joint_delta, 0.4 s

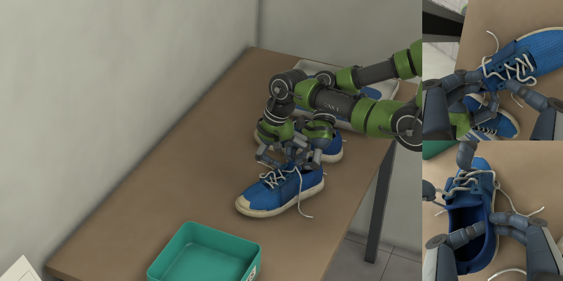R joints -13 12 52 57 -78 12, 497 35 53, 37 55 -75, 82 -57 -1, 1, tips 0 -13 125, 12 3 128, -12 7 130. L joints -16 9 78 -12 -72 -141, 484 93 109, -34 -13 -93, 87 33 -36, 37, tips 0 29 130, 12 -23 130, -12 -27 131. Torso joints 822. Base. Camera 22 1438 1213, 37 -72 -59, -89 -45 -1

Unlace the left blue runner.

R497504483501512485499t500513493i500492496m500489494 L531538477492429641496t500497500i500498500m500502500 B500500500
